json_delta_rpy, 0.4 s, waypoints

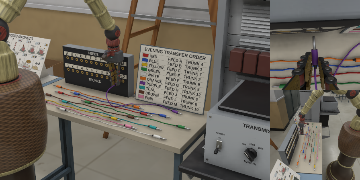R 709 1 112, 7 1 -100, 15 -99 0, 13. Base. Camera -649 -1320 803, 70 61 -36, 66 -76 -1

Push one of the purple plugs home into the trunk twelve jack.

{"arm": {"position": {"x": 19.0, "y": 2.6, "z": -1.1}, "rotation": {"roll": -0.1, "pitch": 0.1, "yaw": -0.5}, "grip": 0.00}, "base": {"forward": 0.0, "left": 0.1, "turn_left": 0.0}}
